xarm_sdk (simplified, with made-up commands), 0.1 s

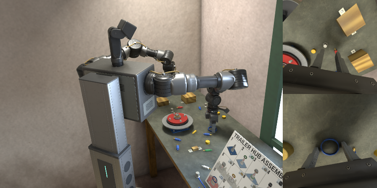R 427 -401 13, 0 0 -100, -88 -47 0, 69. L 560 -40 141, 0 0 -100, 100 -2 0, 33. Base. Camera -995 -839 971, 75 51 -43, 52 -85 -9
right.set_servo_cartesian([426.9, -401.1, 12.9, 180.0, 0.0, -61.7])
right.set_gripper_position(533)
left.set_servo_cartesian([560.3, -39.7, 141.3, -179.7, -0.1, 88.6])
left.set_gripper_position(259)
base.move(0.0, 0.0, 0.0)

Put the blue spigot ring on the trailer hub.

right.set_servo_cartesian([426.2, -400.7, 12.7, 180.0, 0.0, -61.7])
right.set_gripper_position(363)
left.set_servo_cartesian([560.1, -39.9, 141.6, -179.8, -0.1, 88.7])
base.move(-0.2, 0.0, 0.0)
